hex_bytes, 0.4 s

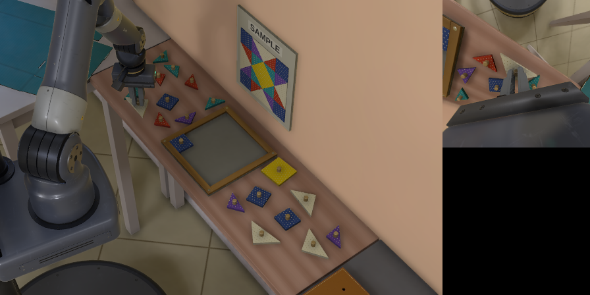R -244 1445 1425, 1 100 1, -100 1 9, 9. Base. Camera 1496, -1 76 65, 100 1 0

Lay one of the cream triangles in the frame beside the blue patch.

87967876C7FF80CB6FFEF800800800
